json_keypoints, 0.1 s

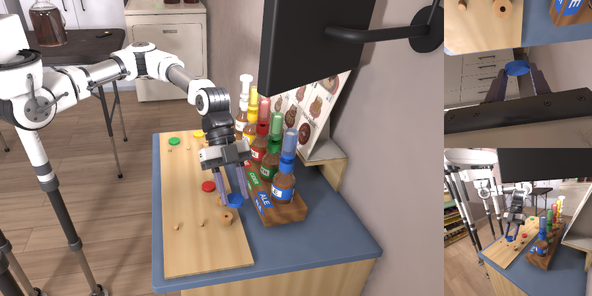R 722 -139 130, 22 -60 -77, 94 34 0, 40. Base. Camera 674 -652 606, 3 83 -56, 100 -3 1
{"arm": {"points": [695.5, -66.9, 222.5, 693.5, -149.1, 130.1, 749.8, -128.9, 130.3]}, "base": [0.0, 0.0, 0.000]}

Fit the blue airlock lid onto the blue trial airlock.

{"arm": {"points": [703.0, -38.4, 264.5, 700.7, -119.9, 172.1, 753.9, -102.4, 172.3]}}
